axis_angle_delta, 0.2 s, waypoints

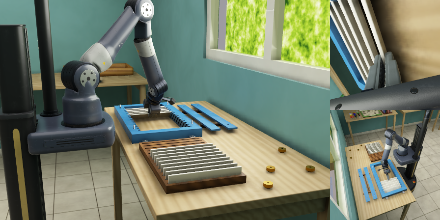R 397 313 11, 1 71 -71, 0 -71 -71, 5. Base. Camera 4 -1312 448, 27 93 -24, 96 -28 0

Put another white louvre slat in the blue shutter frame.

position: 0.0 0.0 0.0; gripper: 2.0
base: 0.0 0.0 0.0
